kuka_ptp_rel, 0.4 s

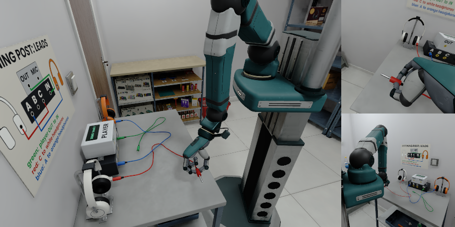R joints -47 52 134 -45 43, 325 337 63, -19 40 -90, 97 24 -10, 2, tips 18 33 107, 18 57 108, 7 44 64. Torso joints 809. Base. Camera 362 788 594, 10 -85 -51, -99 -9 -4

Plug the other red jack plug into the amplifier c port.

PTP_REL {A1 12.08, A2 -7.65, A3 -2.25, A4 15.97, A5 14.77}
GRIP(0.0)
SET_middle({middle_x 0.0, middle_y 1.0, middle_z -1.5})
